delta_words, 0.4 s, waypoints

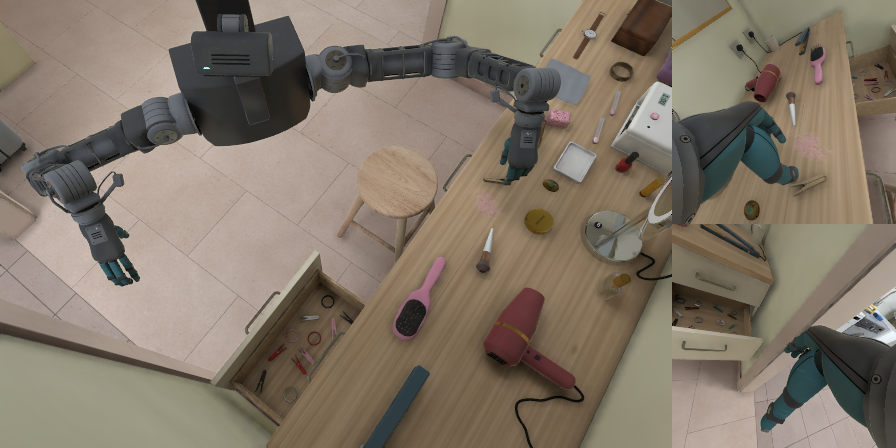R -511 987 349, 0 100 0, 34 0 -94, 96, tips 15 -12 123, 21 106 124, 4 106 125, -13 107 122. L 406 976 566, 0 100 0, 4 0 100, 27, tips 15 -18 125, 16 -76 126, 6 -44 75, -10 -41 66. Base. Camera 1489, -2 92 40, 100 2 0

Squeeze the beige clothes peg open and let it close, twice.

R right 0 L right 38 down 41 away 24 cw 5 close 18t501484497i501517497m500500497r500500498 B500500500
